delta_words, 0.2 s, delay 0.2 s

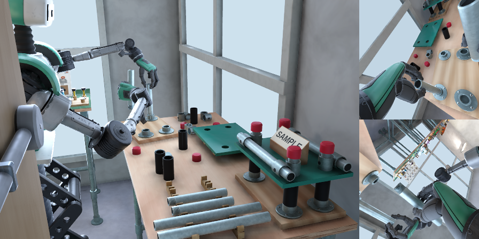R -230 359 1505, 12 2 99, -99 3 12, 18, tips 16 31 124, 21 64 125, 4 64 125, -12 64 121, -27 60 109. L -166 370 1661, -1 100 1, -91 -1 42, 19, tips 17 -31 123, 24 -65 125, 6 -65 125, -10 -40 61, -21 -39 56. Base. Camera 566, -1 32 95, 100 3 0

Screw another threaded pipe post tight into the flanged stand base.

R right 1 near 1 tipaway 0 close 15t497524491i499485495m500493497r500497499l500500500 L right 2 up 1 tipnear 1 cw 27 open 6t499503500i499497500m500497500r500500501l500501501 B500500500
